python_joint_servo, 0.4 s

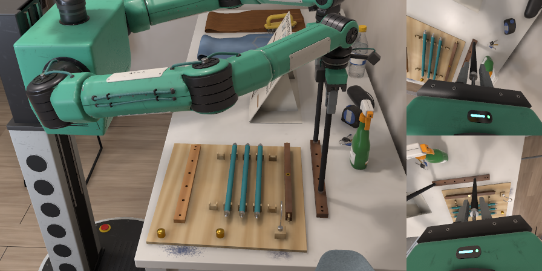R joints 103 14 -98 59 -76 91 -139, 739 -79 1065, 0 1 -100, 6 -100 -1, 25. L joints 97 24 -85 63 92 -100 143, 739 172 1065, 0 0 -100, 97 23 0, 25. Torso joints 610. Base. Camera 580 -1228 1757, -13 81 -57, 99 12 -5
right.servo_j([1.803, 0.241, -1.717, 1.027, -1.331, 1.596, -2.427])
right.gripper.move(0.025)
left.servo_j([1.684, 0.414, -1.477, 1.107, 1.602, -1.737, 2.503])
left.gripper.move(0.025)
torso.move(0.610)
base.move(0.000, 0.000, 0.000)

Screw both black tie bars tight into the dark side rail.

right.servo_j([1.824, 0.233, -1.763, 1.019, -1.288, 1.579, -1.840])
right.gripper.move(0.009)
left.servo_j([1.673, 0.415, -1.456, 1.110, 1.588, -1.743, 1.907])
left.gripper.move(0.009)
